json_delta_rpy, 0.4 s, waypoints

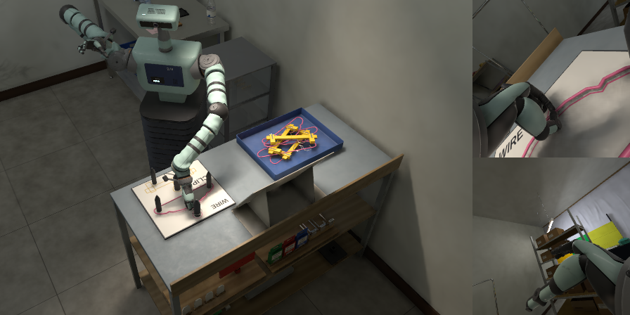R 407 -180 1411, 80 60 -6, 54 -67 51, 81, tips 13 -10 103, 18 89 104, 3 90 105. L 687 235 841, 9 1 -100, -82 -57 -8, 0, tips 15 -31 90, 16 -43 92, 5 -38 53. Base. Camera 1881 590 2349, -71 -9 -69, -14 99 2

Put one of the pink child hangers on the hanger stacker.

{"right": {"position": {"x": -0.2, "y": 0.5, "z": 0.1}}, "left": {"position": {"x": -2.0, "y": -0.3, "z": -10.0}, "rotation": {"roll": -0.6, "pitch": 0.4, "yaw": 0.0}, "thumb": {"thumb_x": 0.5, "thumb_y": -4.8, "thumb_z": -2.7}, "index": {"index_x": 1.0, "index_y": 4.5, "index_z": -2.9}, "middle": {"middle_x": 0.0, "middle_y": 0.5, "middle_z": 0.7}}, "base": {"forward": 0.1, "left": -0.2, "turn_left": 0.0}}
